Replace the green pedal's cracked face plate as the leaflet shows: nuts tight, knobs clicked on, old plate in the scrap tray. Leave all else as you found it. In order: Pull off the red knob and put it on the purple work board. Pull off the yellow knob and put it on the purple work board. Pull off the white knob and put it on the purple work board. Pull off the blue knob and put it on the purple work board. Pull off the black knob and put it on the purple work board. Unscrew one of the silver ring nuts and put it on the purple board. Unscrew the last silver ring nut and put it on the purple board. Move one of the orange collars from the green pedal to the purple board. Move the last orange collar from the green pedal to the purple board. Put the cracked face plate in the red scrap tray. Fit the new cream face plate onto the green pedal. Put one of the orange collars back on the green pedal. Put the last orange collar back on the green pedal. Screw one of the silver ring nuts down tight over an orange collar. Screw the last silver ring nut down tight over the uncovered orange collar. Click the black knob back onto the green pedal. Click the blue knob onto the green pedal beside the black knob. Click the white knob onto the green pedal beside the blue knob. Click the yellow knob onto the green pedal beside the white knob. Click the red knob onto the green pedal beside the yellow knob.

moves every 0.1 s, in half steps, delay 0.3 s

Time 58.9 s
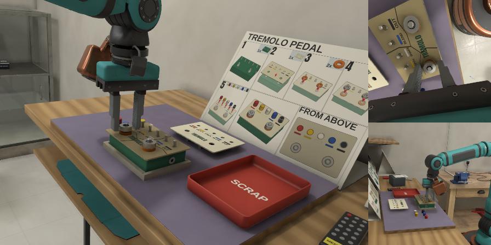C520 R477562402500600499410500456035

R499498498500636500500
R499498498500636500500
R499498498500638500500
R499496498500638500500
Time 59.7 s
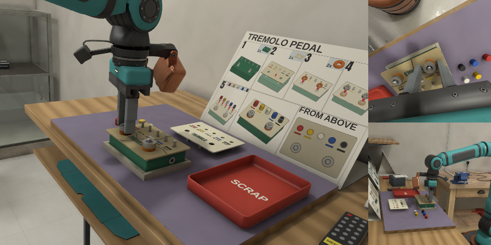C520 R477562402499600500464500593035

R499498498500638500500
R499498498500638500500
R499498498499638498500
R499498498500636500500
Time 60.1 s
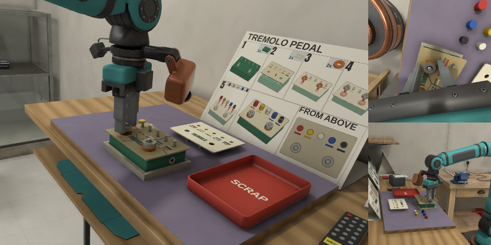C520 R477562402500600500544500590035

R499498498500636500500
R500498497500636500500
R500498497500618500500
R499496498500586500500
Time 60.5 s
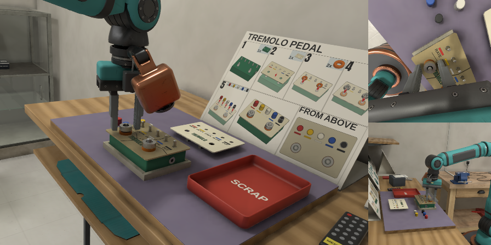C520 R477562402500600500596500528035

R499496498500550500500
hold
R499498498498508501500
hold
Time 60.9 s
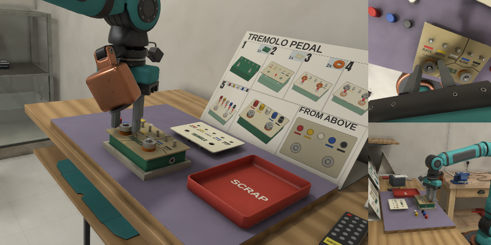C520 R477562402500600500593500463035

R499498498500500500465
hold
hold
hold
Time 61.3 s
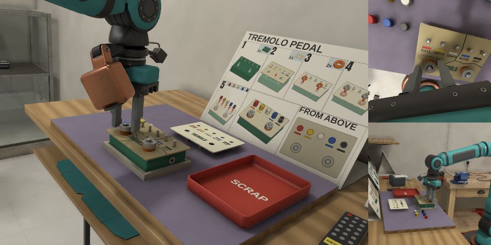C520 R477562402500600500590500457035

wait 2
R499498498501456502500
R499498498501410502500
R499498498500376500500
R500498497500368500500
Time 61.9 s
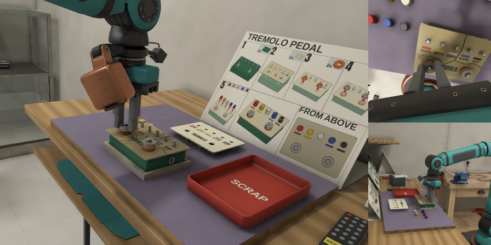C520 R477562402500600500591500459022

R500498497500366500500
R500498497500366500500
R500498497500366500500
R500498497500366500500
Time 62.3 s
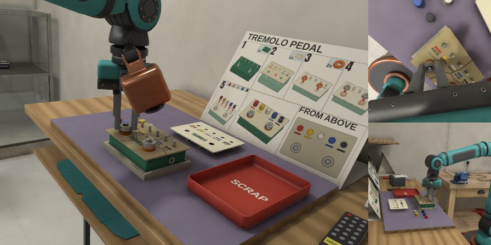C520 R477562402500600500596500528022

R500498497500366500500
R500498497500366500500
R499498498500366500500
R499498498500366500500
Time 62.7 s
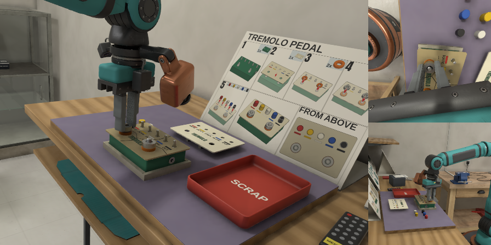C520 R477562402500600500546500589022

R499498498500366500500
R500498497501366502500
R500498497501366502500
R500498497500366500500
